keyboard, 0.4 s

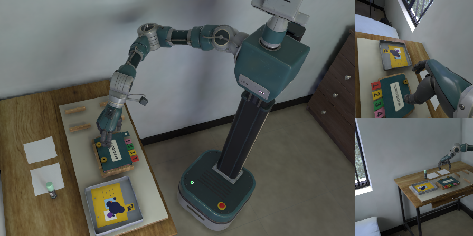R -142 1061 763, 0 100 0, -39 0 -92, 73, tips 15 3 124, 24 91 125, 6 91 125, -10 40 66, -21 39 59. Base. Camera 2010, 8 77 64, 99 -10 0

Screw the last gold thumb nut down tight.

esc
